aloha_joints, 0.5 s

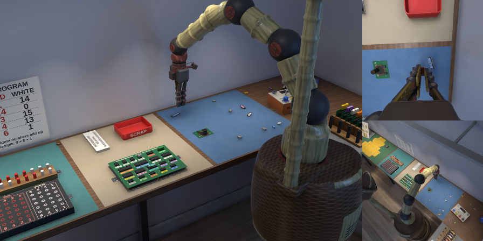R joints 6 34 24 70 0 51 -81, 720 -72 91, 0 0 -100, 96 -26 0, 9. Torso joints 248. Base. Camera -520 1213 990, 60 -63 -49, -73 -69 -1
[0.105, 0.598, 0.414, 1.230, 0.002, 0.891, -1.409, 0.07, 0.248, 0.000, 0.000, 0.000]

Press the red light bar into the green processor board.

[-0.106, 0.452, 0.485, 1.399, 0.005, 0.802, -1.200, 0.00, 0.248, 0.000, 0.000, 0.000]
